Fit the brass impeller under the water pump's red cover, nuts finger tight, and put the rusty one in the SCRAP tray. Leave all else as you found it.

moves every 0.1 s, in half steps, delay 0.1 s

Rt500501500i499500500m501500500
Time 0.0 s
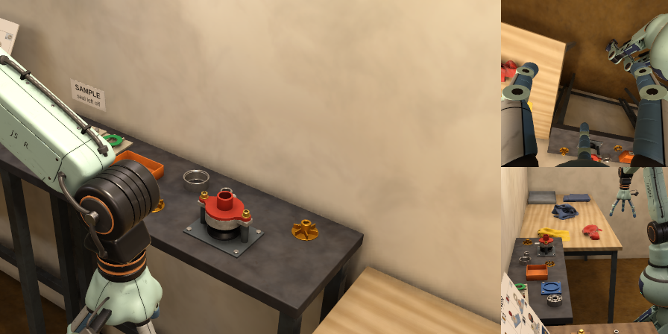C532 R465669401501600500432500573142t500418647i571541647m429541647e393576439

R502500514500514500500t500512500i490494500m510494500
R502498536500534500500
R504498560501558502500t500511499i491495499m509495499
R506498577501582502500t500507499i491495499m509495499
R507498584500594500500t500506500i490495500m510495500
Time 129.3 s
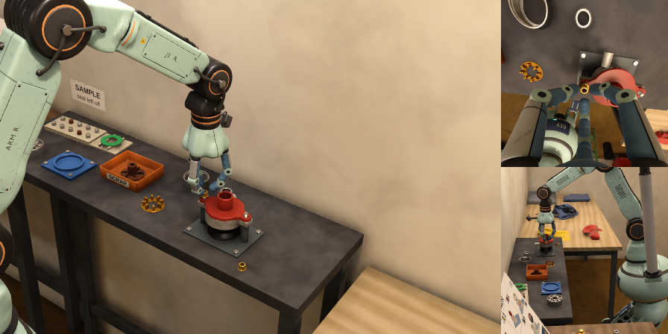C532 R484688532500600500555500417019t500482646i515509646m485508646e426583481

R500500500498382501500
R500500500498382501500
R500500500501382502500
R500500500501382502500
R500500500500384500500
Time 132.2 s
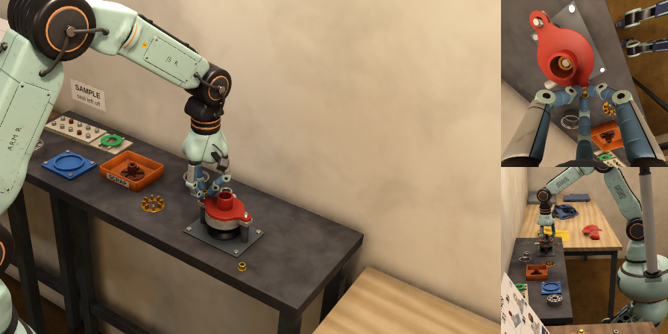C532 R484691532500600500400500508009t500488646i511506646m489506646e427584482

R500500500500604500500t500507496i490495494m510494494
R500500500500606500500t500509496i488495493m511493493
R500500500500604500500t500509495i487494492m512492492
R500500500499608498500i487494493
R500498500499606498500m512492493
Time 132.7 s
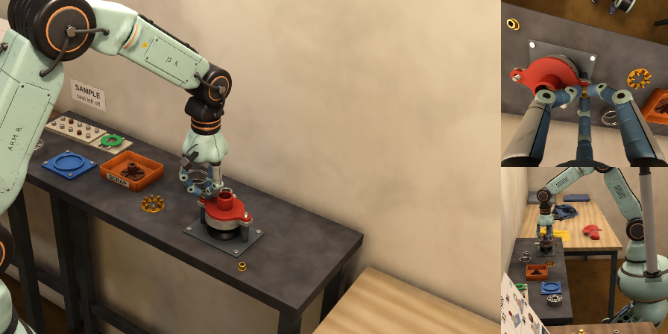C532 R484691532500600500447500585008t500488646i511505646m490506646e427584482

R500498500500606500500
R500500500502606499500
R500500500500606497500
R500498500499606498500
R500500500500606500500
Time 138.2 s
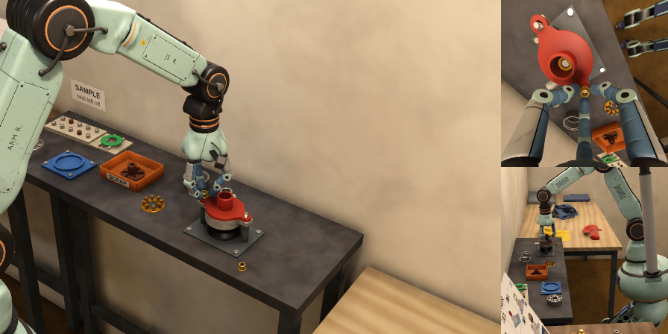C532 R484691532502600498400502509016t500485647i515508647m486508647e427584482

Rt500506500i495497500m505498500
Rt500501500i495497500m505497500
Rt500503498i497498498m503498498
Rt500507496i492496495m508495495
Rt500512494i488493492m512493492
Rt500513493i486492491m514492491
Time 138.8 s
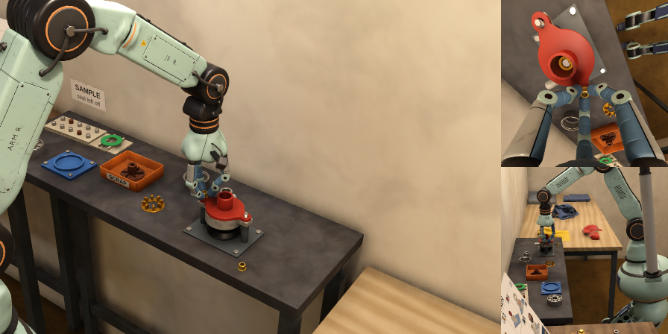C532 R484691532502600498400502508009t500488647i512506647m489506647e427584482

Rt500509496i491495495m509494495
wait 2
R499498498502544499500
R499500498503590497500
R500500500503604497500t500509495i490495494m510494494
R498500501502606499500t500510495i489494494m511493493
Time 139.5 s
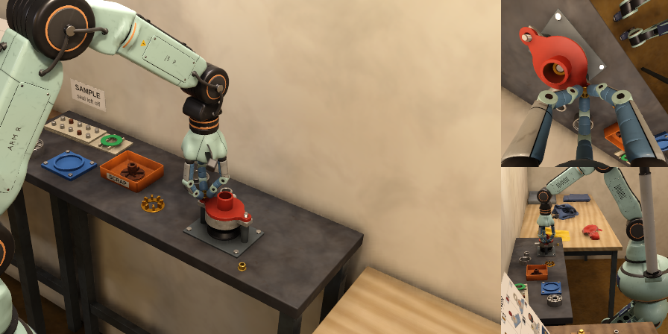C532 R484691532503600499408503540008t500489647i511506646m489506647e427584482

R498500501502606499500t500511494i487493493m513492492
R498498501502606496500t500512494i487493492
R498498501502606496500
R500500500503606497500
R500500500503606497500
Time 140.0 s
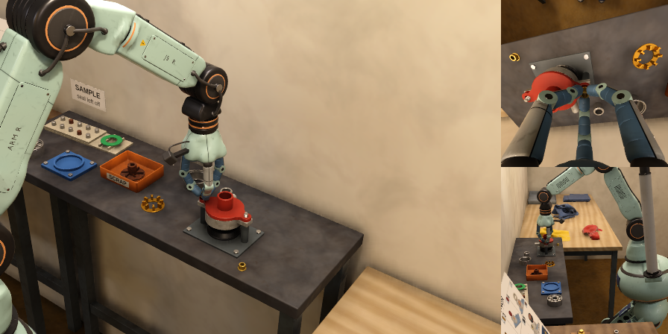C532 R483691532503600498485503599008t500489647i511506646m489506646e427584482

R500498503503604497500
R500498503503606497500
R501500502503608495500
R501500502503606495500
R501498502505604496500
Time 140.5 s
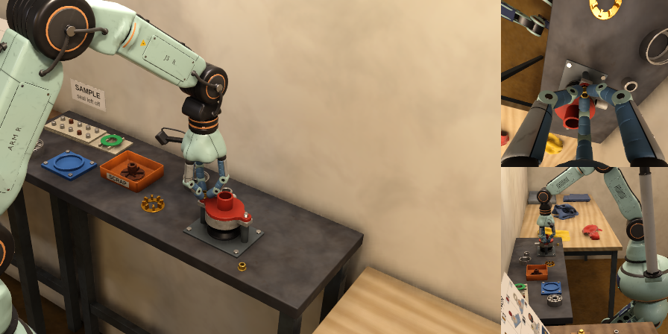C532 R483691532503600497576499565008t500489647i511506646m489506646e427584483

R501498502505606496500
R501500502505606496500
R501500502505606496500
R503498500505606496500
R503498500503606495500
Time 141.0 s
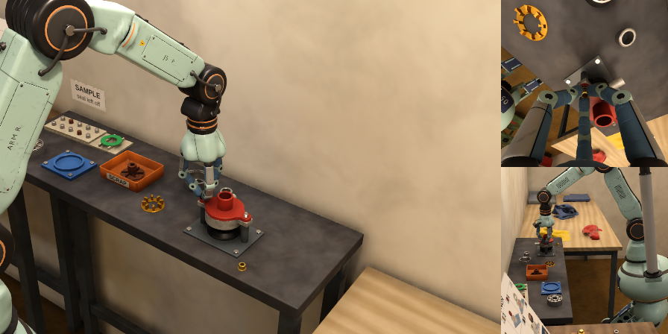C532 R483691532504600498596496472008t500489647i511506646m489506646e427584483

R502500499503606495500
R502500499505606496500
R502498499505604496500
R502498499505606496500
R502500499503606495500
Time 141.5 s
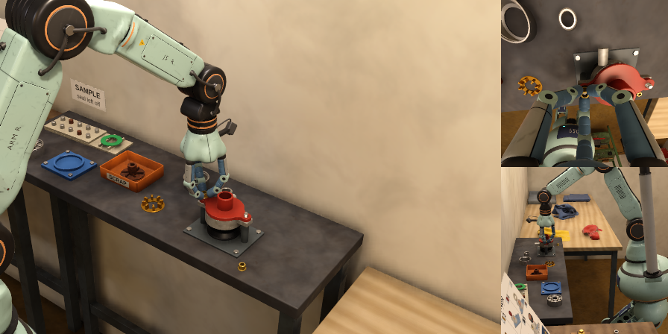C532 R483691532504600498536496407008t500489647i511506646m489506646e426583483

R502500499503606495500
R502498499505598496500t500509495i491495495m510493494
R502498499503560497500t500503498i497498498m503498498
Rt500499500i501500500m499500500
Rt500497500i503501500m498502500
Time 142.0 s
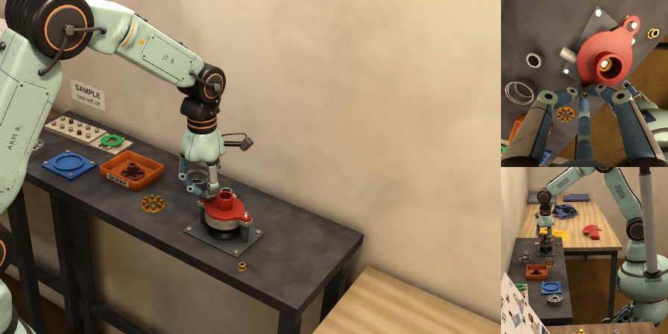C532 R483691532505600497444500417009t500489647i511506646m489506647e426583483

Rt500495500i504502500m496502500
Rt500494500i505503500m496503500
Ri502502500
Rt500498500m499501500
R497498500498498501500
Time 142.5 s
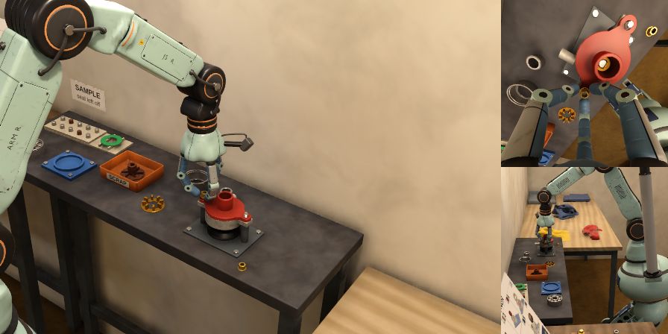C532 R484691532505600497443500418020t500482647i516509646m484509647e426583482

R498490501498484501500
R500482500498464501500
R500484500497428503500
R500494500495398504500
R500500500494386505500
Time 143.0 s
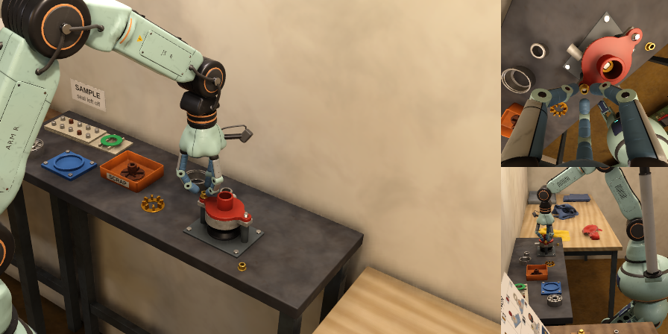C532 R483688532505600497471498404021t500482647i516509646m484509647e425583482

R500502500494382505500
R500500500495382504500
R500500500495384504500
R502500499494382505500
R500500500494384505500
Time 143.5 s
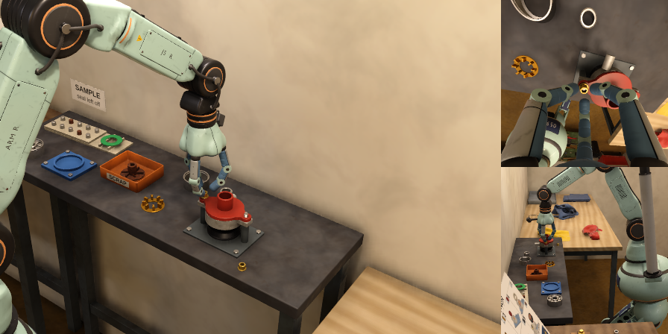C532 R483688532505600497573494432021t500482647i516509646m484509647e425583482

R500500500494384505500
R500500500495382504500
R500500500495382504500
R500500500494382505500
R500500500494384505500
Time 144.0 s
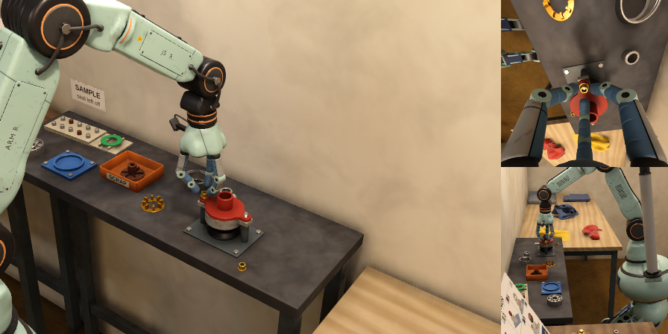C532 R483688532505600497593496536021t500482647i516509646m484509647e425583482

R500500500494382505500
R500500500495384504500
R500500500495382504500
R500500500493380504500
R500500500493382504500
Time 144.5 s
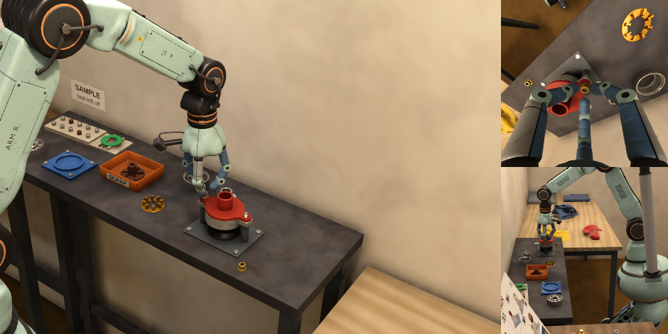C532 R483688532505600497521502598021t500482647i516509646m484509647e425583482

R500500500494382505500
R500500500495382504500
R500500500495384504500
R500502500494388505500
R500512500495416504500
